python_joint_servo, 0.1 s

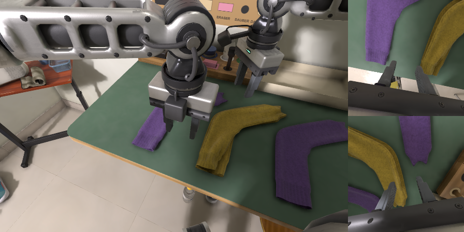R joints 118 61 -118 106 -79 83 -47, 425 -303 856, 0 0 -100, 100 -4 0, 46. L joints 99 -1 -92 96 -81 87 -119, 329 -93 856, 0 0 -100, -59 -81 0, 44. Torso joints 277. Base. Head -15 48. Camera 116 -20 1148, 65 -17 -74, -26 -97 0
right.servo_j([2.051, 1.067, -2.066, 1.845, -1.371, 1.450, -0.823])
right.gripper.move(0.046)
left.servo_j([1.731, -0.023, -1.605, 1.675, -1.417, 1.515, -2.085])
left.gripper.move(0.044)
torso.move(0.277)
base.move(0.000, 0.000, 0.000)
head.move(-0.261, 0.839)

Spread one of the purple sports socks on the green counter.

right.servo_j([2.006, 0.965, -2.043, 1.783, -1.353, 1.417, -0.788])
left.servo_j([1.719, 0.063, -1.617, 1.700, -1.428, 1.517, -2.146])
head.move(-0.262, 0.839)
